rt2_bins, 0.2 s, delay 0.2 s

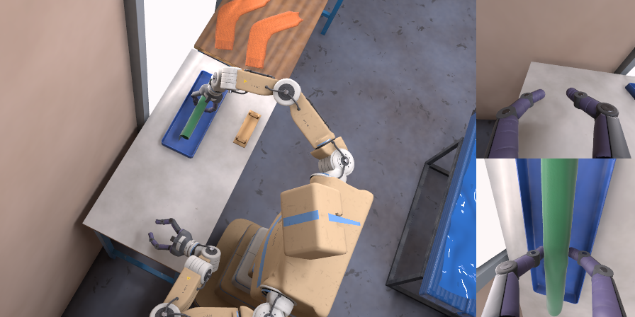R 574 -375 75, 24 11 -96, -97 -3 -24, 29, tips 0 -21 146, 0 25 148. L 479 150 108, 92 -9 -38, 0 -97 23, 33, tips 0 25 146, 0 -24 146. Base. Camera 282 463 1771, 3 -39 -92, -89 -44 15

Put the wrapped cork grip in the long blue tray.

0 135 128 113 128 129 127 226 128 128 128 128 128 128 128 128 128 128 128 128 188 128 128 128 128 128 128 128 128 128
